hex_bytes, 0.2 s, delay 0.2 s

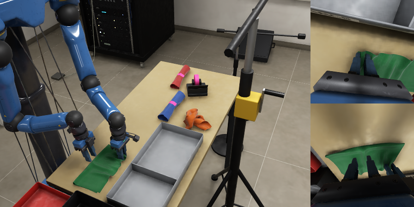R -371 1098 1057, 16 98 -8, 47 0 88, 28. L -232 1151 1107, -1 100 -2, -46 -2 -89, 16. Base. Camera 1165, -4 60 80, 100 6 0

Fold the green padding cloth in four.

800800800800800800B2B8028238017FE7EC802EA9800800800
